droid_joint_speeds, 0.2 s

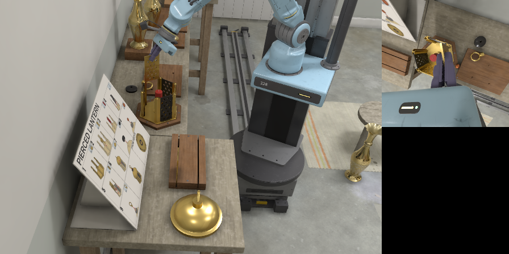R joints 29 33 -19 101 -121 -20 -50, 532 -413 227, 49 -35 -80, -58 -81 0, 2. Torso joints 495. Base. Camera 1686 245 986, -71 -30 -63, -43 90 6

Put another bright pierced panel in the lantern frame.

[0.20, 0.06, 0.28, 0.07, 0.15, 0.20, -0.36, 1.00, 0.000, 0.000, 0.000, 0.00]
